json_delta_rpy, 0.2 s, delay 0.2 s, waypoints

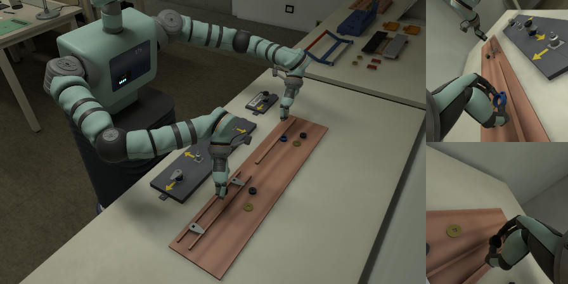R 617 -167 61, 1 0 -100, 45 -89 0, 9, tips 15 23 91, 15 53 92, 5 37 55. L 602 250 63, 1 1 -100, -27 96 1, 12, tips 15 -22 91, 14 -55 92, 5 -37 55. Base. Camera 991 -681 795, -47 60 -65, 81 58 -5

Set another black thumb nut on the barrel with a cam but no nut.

{"right": {"position": {"x": -95.0, "y": 3.3, "z": 7.8}, "rotation": {"roll": -0.1, "pitch": 0.3, "yaw": 25.3}, "grip": 0.00, "thumb": {"thumb_x": 0.0, "thumb_y": 4.9, "thumb_z": -2.9}, "index": {"index_x": 1.1, "index_y": -6.5, "index_z": -2.6}, "middle": {"middle_x": 0.0, "middle_y": 1.0, "middle_z": -1.8}}, "left": {"position": {"x": -86.0, "y": -46.4, "z": 7.2}, "rotation": {"roll": -0.6, "pitch": 0.7, "yaw": 12.2}, "grip": 0.00, "thumb": {"thumb_x": 0.4, "thumb_y": -5.3, "thumb_z": -1.9}, "index": {"index_x": 1.1, "index_y": 5.9, "index_z": -2.6}, "middle": {"middle_x": 0.0, "middle_y": -1.0, "middle_z": -2.8}}, "base": {"forward": 0.5, "left": -0.5, "turn_left": 0.0}}
